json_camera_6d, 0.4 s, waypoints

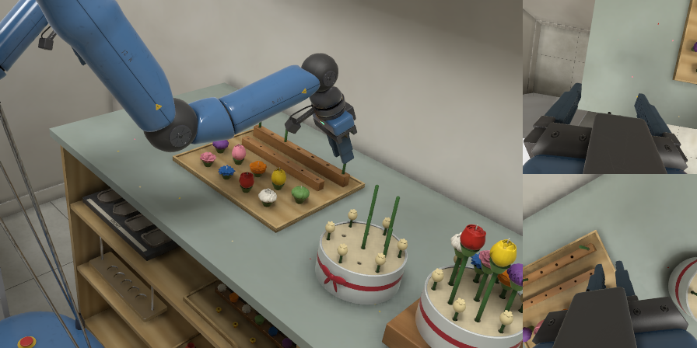R 183 -47 1274, 30 70 65, 45 49 -74, 22. L -421 -275 1441, 19 64 75, 68 46 -57, 94. Base. Camera 739, 8 -85 -52
{"right": {"position": [0.183, -0.047, 1.274], "rotation": [0.837, -0.521, 0.166, 0.455, 0.494, -0.741], "gripper": 0.022}, "left": {"position": [-0.421, -0.275, 1.441], "rotation": [0.707, -0.617, 0.347, 0.682, 0.462, -0.568], "gripper": 0.094}, "base": [0.000, 0.000, 0.000]}

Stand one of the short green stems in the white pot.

{"right": {"position": [0.178, -0.054, 1.346], "rotation": [0.858, -0.496, 0.136, 0.410, 0.499, -0.763], "gripper": 0.022}, "left": {"position": [-0.421, -0.275, 1.441], "rotation": [0.707, -0.617, 0.347, 0.682, 0.461, -0.568], "gripper": 0.094}, "base": [0.000, 0.000, 0.000]}
